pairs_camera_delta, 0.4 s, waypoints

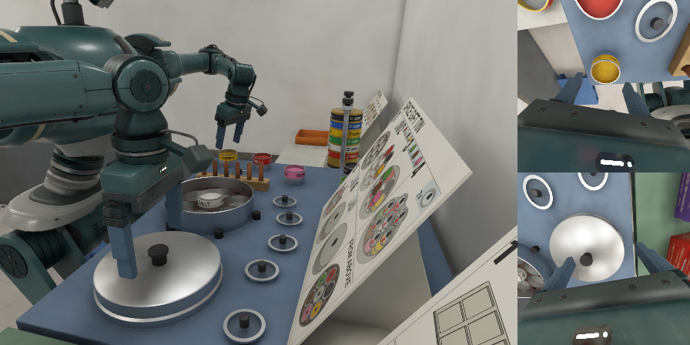R -142 93 462, -1 93 36, -26 35 -90, 110. L -94 -95 1049, -22 84 49, -58 29 -76, 72. Base. Camera 365, 0 -93 -36

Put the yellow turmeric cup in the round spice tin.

L: position x=-1 y=+32 z=+11 rotation rx=+0.1 ry=+0.0 rz=-0.1 grip=+1 | base forward=+0 left=+0 turn_left=+0.0
